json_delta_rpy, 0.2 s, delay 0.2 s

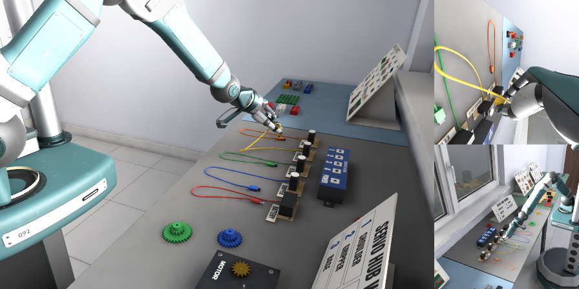R 356 616 97, 69 27 -67, -34 94 3, 2, tips 16 35 125, 16 58 126, 6 45 63. Base. Camera 636 -205 452, -46 77 -44, 86 52 1

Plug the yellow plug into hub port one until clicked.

{"arm": {"position": {"x": 49.2, "y": 15.7, "z": -1.1}, "rotation": {"roll": -0.1, "pitch": 2.8, "yaw": -4.3}, "grip": 0.00}}
